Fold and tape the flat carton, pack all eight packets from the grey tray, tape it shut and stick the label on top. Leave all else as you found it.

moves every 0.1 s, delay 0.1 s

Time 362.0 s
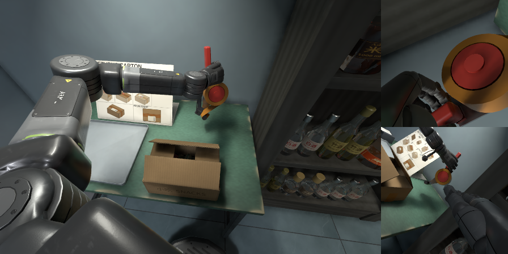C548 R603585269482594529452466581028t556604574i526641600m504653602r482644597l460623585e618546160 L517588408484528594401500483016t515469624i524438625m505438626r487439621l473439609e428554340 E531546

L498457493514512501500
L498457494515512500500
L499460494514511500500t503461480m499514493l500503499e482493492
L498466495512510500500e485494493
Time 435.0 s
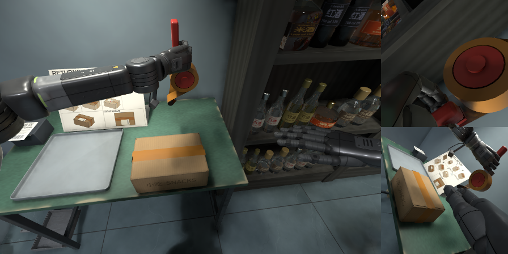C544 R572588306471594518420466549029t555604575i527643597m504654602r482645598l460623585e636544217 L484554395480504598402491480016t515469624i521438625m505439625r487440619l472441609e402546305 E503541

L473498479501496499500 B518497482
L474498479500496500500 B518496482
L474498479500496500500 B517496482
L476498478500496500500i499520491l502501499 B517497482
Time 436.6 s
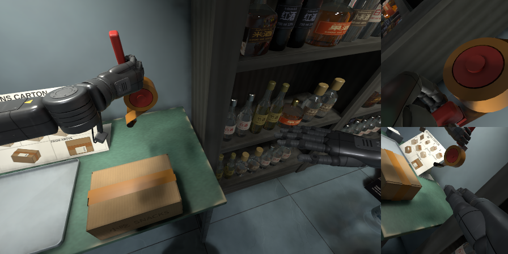C544 R572588306471594518420466549029t555604575i527643597m504654602r482645598l460623585e636544217 L451554365463504593407492463016t515469624i520438625m504439625r487440619l472441609e376547279 E503541

L491498489500498500500 B507499493
L493498490 B507499494
L493499493500499500500 B505499495
L495499496 B504499496
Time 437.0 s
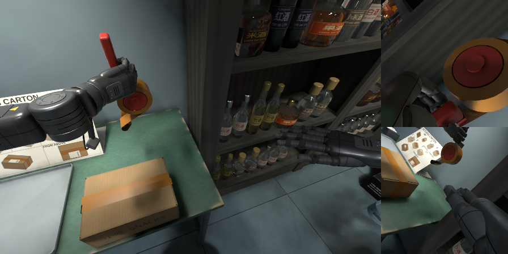C544 R572588306471594518420466549029t555604575i527643597m504654602r482645598l460623585e636544218 L447554360461504592408492461016t515469624i520438625m504439625r487441619l472442608e373548275 E503541

L498498496
L498498497 B501500499
hold
hold
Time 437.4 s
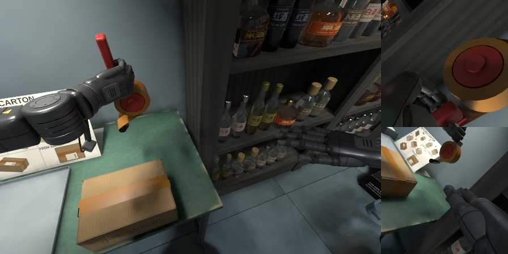C544 R572588306471594518420466549029t555604575i527643597m504654602r482645598l460623585e636544217 L446554359460504592408491461016t515469624i520438625m504439625r487441619l472442608e372548273 E503541

hold
hold
hold
hold
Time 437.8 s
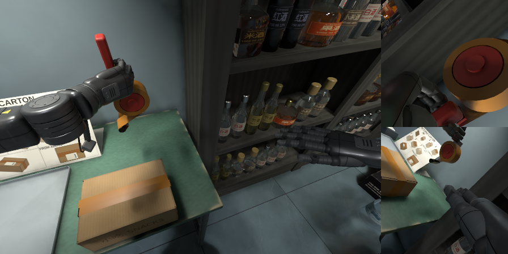C544 R572588306471594518420466549029t555604575i527643597m504654602r482645598l460623585e636544217 L446554359460504592408491461016t515469624i520438625m504439625r487441619l472442608e372548273 E503541

hold
hold
hold
hold
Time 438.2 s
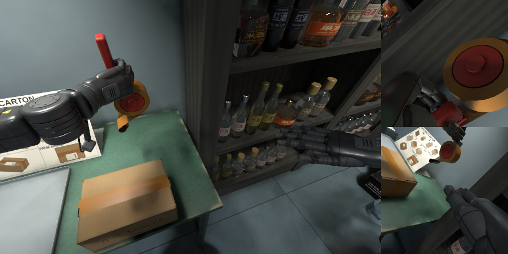C544 R572588306471594518420466549029t555604575i527643597m504654602r482645598l460623585e636544217 L446554359460504592408491461016t515469624i520438625m504439625r487441619l472442608e372548274 E503541

hold
hold
hold
hold
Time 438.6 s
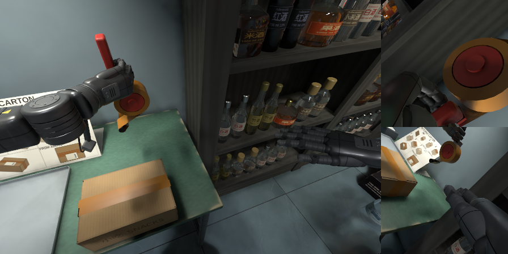C544 R572588306471594518420466549029t555604575i527643597m504654602r482645598l460623585e636544217 L446554359460504592408491461016t515469624i520438625m504439625r487441619l472442608e372548274 E503541

hold
L493499519
L486499539
L482500550
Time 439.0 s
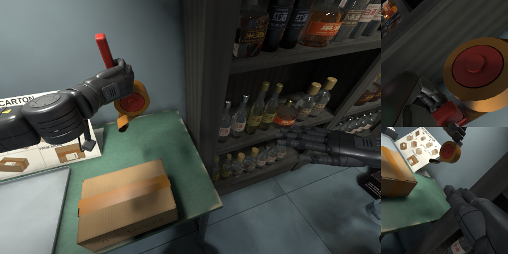C544 R572588306471594518420466549029t555604575i527643597m504654602r482645598l460623585e636544218 L445554361460504592408491461016t515469624i520438625m504439625r487440619l472442608e372548274 E503541

L483500549
L484503545499500499500
L486508539498498498500e510499515
L491519525494494496500e511500516
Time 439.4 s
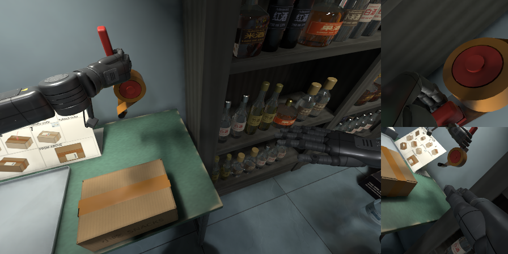C544 R572588306471594518420466549029t555604575i527643597m504654602r482645598l460623585e636544217 L438555381460504591409491460016t515469624i520438625m504439625r487441619l472442608e375549278 E503541

L496528514491490494500e511502516
L498535507488488493500t500461481i500521491m500510496l500501500
L498537505488488493500
L498538504488488492500
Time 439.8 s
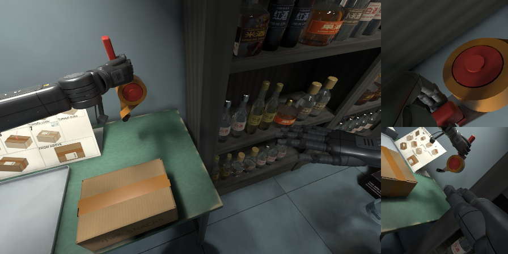C544 R572588306471594518420466549029t555604575i527643597m504654602r482645598l460623585e636544217 L435566389450518585414492450016t515469624i520438625m504439625r487441619l472442608e380549285 E503541

L498539504488487492500
L498538505488487491500
L498540506489488491500e515508515
L497540506489488490500e515509514
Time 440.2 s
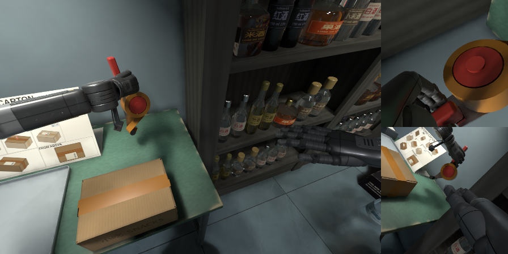C544 R572588306471594518420466549029t555604575i527643597m504654602r482645598l460623585e636544217 L434584390439537570423491437016t515469624i519438625m504439625r487441619l472442608e386553291 E503541

L497540505490488490500e514511512
L497537504490488489500e514512511
L498533504490488489500e513510510
L498525503491488489500e513508510
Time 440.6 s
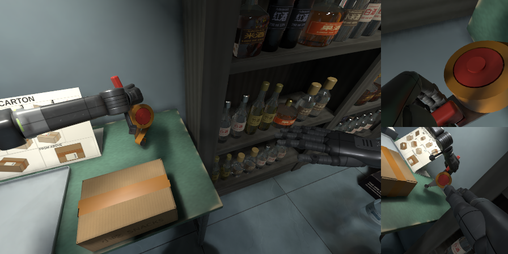C544 R572588306471594518420466549029t555604575i527643597m504654602r482645598l460623585e636544217 L432604393435557550435491425016t515469624i519438625m504439625r487441619l472442608e393559298 E503541

L499520501492487489500e512507509
L499515500493486489500
L500514500493486489500
L500512501494486489500
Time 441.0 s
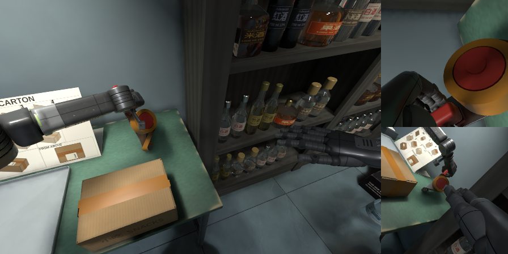C544 R572588306471594518420466549029t555604575i527643597m504654602r482645598l460623585e636544217 L432612393437572529449490415016t512470624i519439624m504439626r487439620l471439609e398561302 E503541

L500512500494486488500
L500512500495486489500t505460481i501519492r501507497l501505499
L500513500495486489500
L500514500496486489500
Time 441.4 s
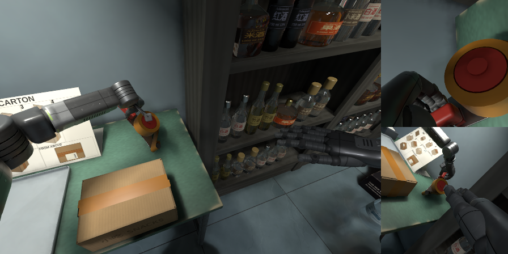C544 R572588306471594518420466549029t555604575i527643597m504654602r482645598l460623585e636544217 L432618392444582512463488408016t512470624i520439624m504439626r487438620l471439609e401563303 E503541

L499515500496485489500i499518493l501506499
L499513500497484489500
L500512500498484490500
L500511500499484491500t505460481l501504499
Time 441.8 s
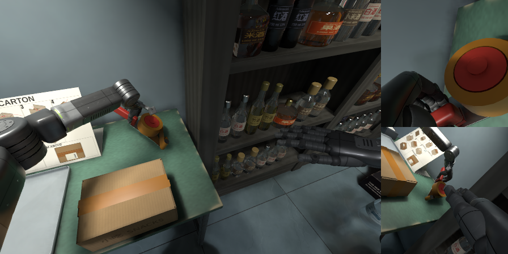C544 R572588306471594518420466549029t555604575i527643597m504654602r482645598l460623585e636544217 L433625392459591494483486403016t513470624i521439625m504439626r487438620l471439610e406567306 E503541

L501511499500484491500
L500512499500483492500e507504502
L500512499500483492500
L500511499500483492500
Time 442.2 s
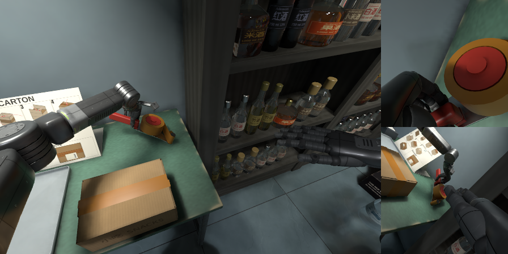C544 R572588306471594518420466549029t555604575i527643597m504654602r482645598l460623585e636544217 L434631391474595484504484401016t513470624i521439625m504438626r487438620l471439610e410570307 E503541

L499512498500483492500t506461481l502505498
L500512498501483492500
L501513499502484492500
L500514499503486491500
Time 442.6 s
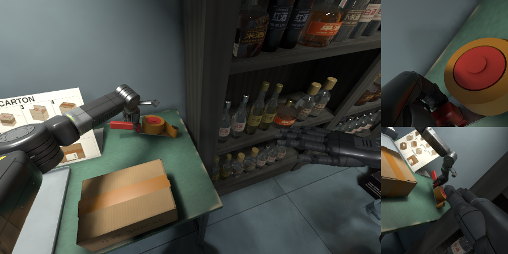C544 R572588306471594518420466549029t555604575i527643597m504654602r482645598l460623585e636544217 L435637391491597479524482405016t514469624i521439625m504439626r487439620l472439609e411573307 E503541

L499515499503488491500
L498516498503491490500
L499517499503493490500
L499511499502496494500
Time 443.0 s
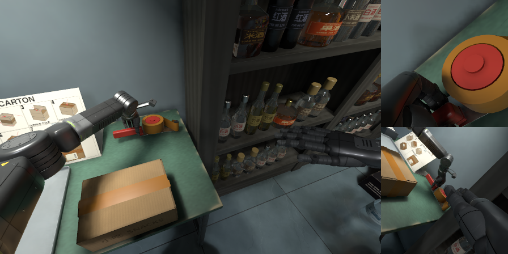C544 R572588306471594518420466549029t555604575i527643597m504654602r482645598l460623585e636544217 L435642391506598482535481408016t514470624i521439625m504439626r487439619l472441609e410577305 E503541

hold
L499503499499500500500
hold
hold
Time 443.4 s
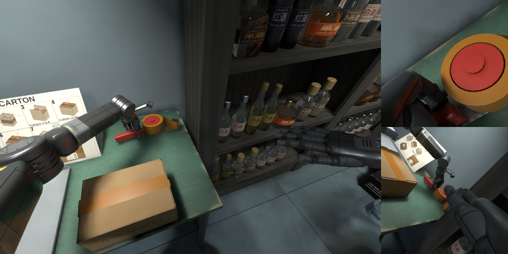C544 R572588306471594518420466549029t555604575i527643597m504654602r482645598l460623585e636544218 L435645391512598485537481409016t515470624i521439624m504440625r487441619l473443608e409579304 E503541

hold
hold
hold
Lt505459480i500518492r501504499l499501500
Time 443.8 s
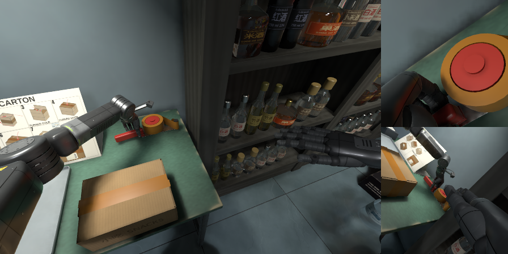C544 R572588306471594518420466549029t555604575i527643597m504654602r482645598l460623585e636544218 L435645391512598485537481409016t515470624i521439624m504440625r487441619l473443608e409579304 E503541

hold
hold
L499502499
hold
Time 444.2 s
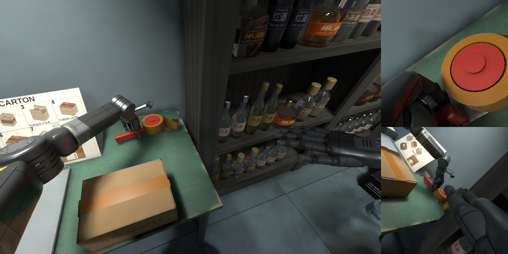C544 R572588306471594518420466549029t555604575i527643597m504654602r482645598l460623585e636544218 L435645391512598485537481409016t515471625i522440624m504440625r488441619l472443608e409579304 E503541

hold
hold
hold
Li498517493l501500500
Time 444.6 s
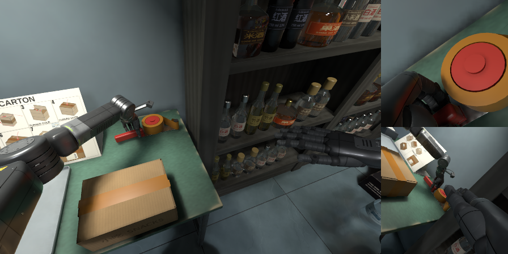C544 R572588306471594518420466549029t555604575i527643597m504654602r482645598l460623585e636544218 L435645391512598485538481409016t516471625i523440624m504440625r488441619l472443608e409579304 E503541

hold
hold
hold
hold
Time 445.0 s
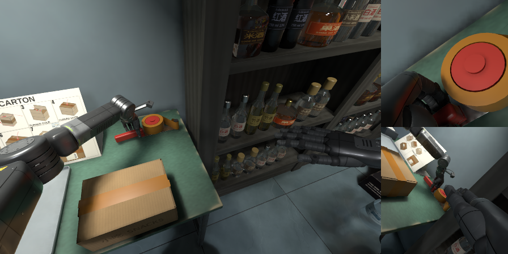C544 R572588306471594518420466549029t555604575i527643597m504654602r482645598l460623585e636544218 L435645391512598485538481409016t516470625i522440624m504440625r488441619l473443608e409579304 E503541

hold
hold
hold
hold
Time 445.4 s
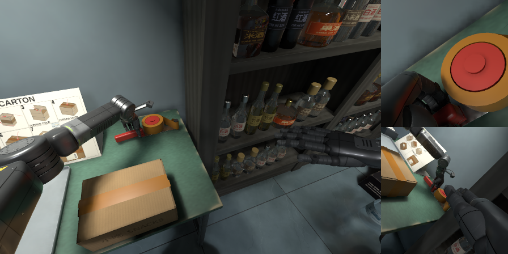C544 R572588306471594518420466549029t555604575i527643597m504654602r482645598l460623585e636544218 L435645391512598485538481409016t516470625i522440624m504440625r488441619l473443608e409579304 E503541

hold
hold
hold
hold
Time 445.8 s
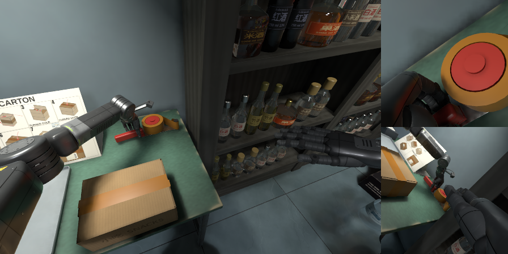C544 R572588306471594518420466549029t555604575i527643597m504654602r482645598l460623585e636544218 L435645391512598485538481409016t516470625i522440624m504440625r488441619l473443608e409579304 E503541

hold
hold
hold
hold
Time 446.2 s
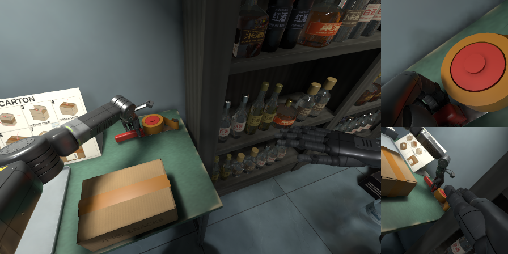C544 R572588306471594518420466549029t555604575i527643597m504654602r482645598l460623585e636544218 L435645391512598485538481409016t516470625i522440624m504440625r488441619l473443608e409579304 E503541

hold
hold
Lt504458479i498518493m501509496l501501500
hold
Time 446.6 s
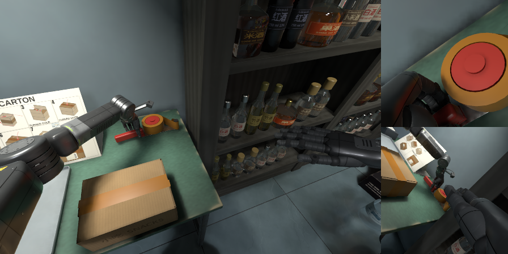C544 R572588306471594518420466549029t555604575i527643597m504654602r482645598l460623585e636544218 L435645391512598485538481409016t516470625i522440624m504440625r488441619l473443608e409579304 E503541

hold
hold
hold
hold
